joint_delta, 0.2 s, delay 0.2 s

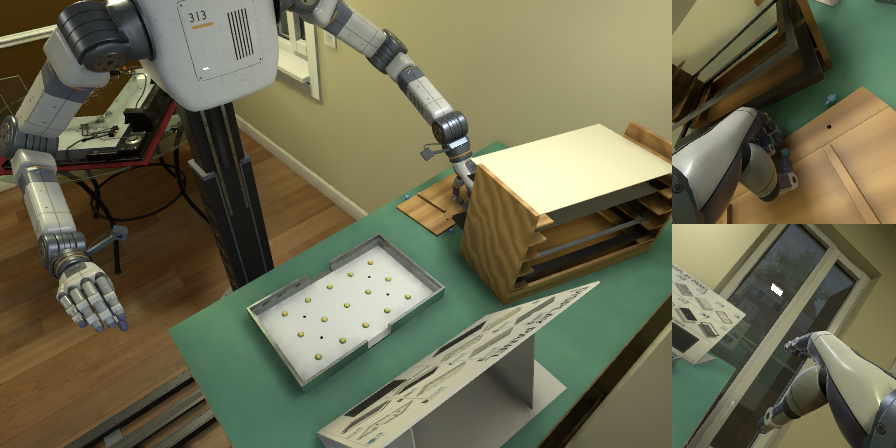R joints -42 34 20 111 10 19 28, 418 -420 172, 82 7 -57, 57 5 82, 96, tips 15 -12 123, 21 106 124, 4 106 125, -13 107 122, -28 104 102. L joints 3 53 -23 89 40 -38 19, 503 424 6, 0 0 -100, -100 1 0, 10, tips 17 -29 106, 18 -65 108, 6 -43 74, -9 -40 66, -22 -39 60. Torso joints 880. Base. Camera 993 -363 763, -60 43 -68, 62 79 -5

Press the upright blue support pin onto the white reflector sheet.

Rt500500500r500500500l500500500 L502499500500499498500495t500495500i500505500m500500499r500500500l500500500 B500500500
